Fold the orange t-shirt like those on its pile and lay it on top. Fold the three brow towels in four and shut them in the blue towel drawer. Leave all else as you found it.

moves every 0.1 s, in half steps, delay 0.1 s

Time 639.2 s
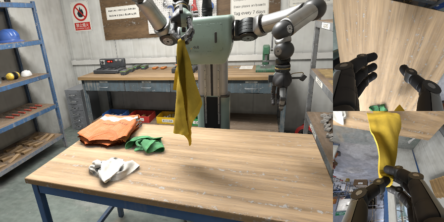C519 R516519517496577436600500494001t500495643i523500643m500514648r477501644e467461616 L619595518500600500476500403045t500532645i523469646m500469647r477469647e670500565

hold
hold
hold
hold
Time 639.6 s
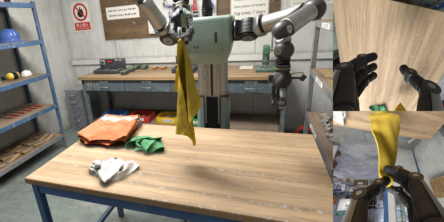C519 R516519517496577436600500494001t500495643i523500643m500514648r477501644e467461616 L619595518500600500476500403045t500532645i523469646m500469647r477469647e670500565

hold
hold
hold
hold
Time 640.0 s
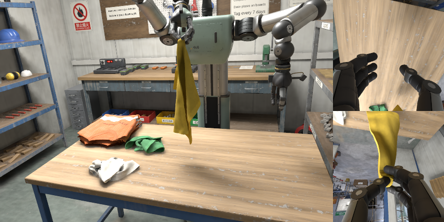C519 R516519517496577436600500494001t500495643i523500643m500514648r477501644e467461616 L619595518500600500476500403045t500532645i523469646m500469647r477469647e670500565

hold
hold
hold
hold
